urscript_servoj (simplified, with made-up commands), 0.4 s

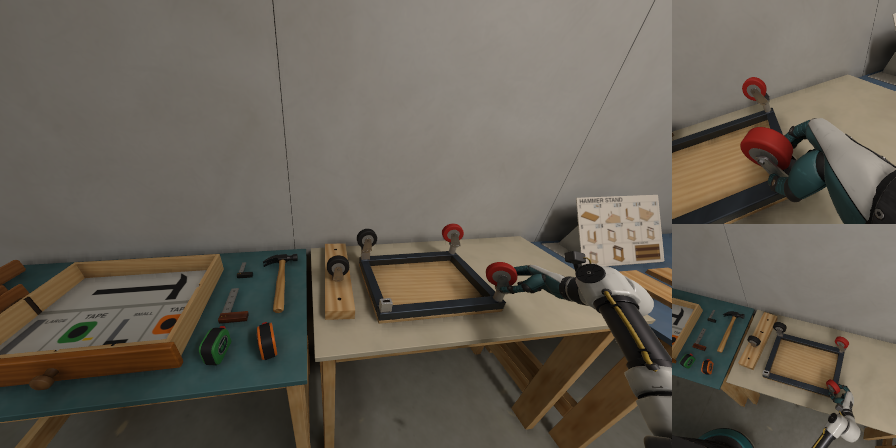R joints 40 56 62 80 -58 22, 594 -581 104, 41 62 -67, 83 -56 0, 35, tips 17 22 124, 24 72 126, 9 72 126, -10 43 56, -22 42 51. Torso joints 248. Base. Camera 146 -17 572, 88 -11 -47, -12 -99 1
servoj([0.7065, 0.9841, 1.0875, 1.3994, -1.0176, 0.3778])
rq_move(162)
set_thumb([0.017, 0.022, 0.124])
set_index([0.024, 0.072, 0.126])
set_middle([0.009, 0.072, 0.126])
set_ring([-0.010, 0.043, 0.056])
set_little([-0.022, 0.042, 0.051])
set_torso([0.248])
set_base([0.000, 0.000, 0.0000])

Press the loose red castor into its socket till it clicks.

servoj([0.7146, 1.0123, 1.0832, 1.4229, -1.0365, 0.3738])
rq_move(111)
set_thumb([0.015, 0.012, 0.124])
set_index([0.024, 0.081, 0.126])
set_middle([0.008, 0.081, 0.126])
set_ring([-0.010, 0.041, 0.064])
set_little([-0.021, 0.038, 0.056])
set_base([0.000, 0.000, 0.0002])
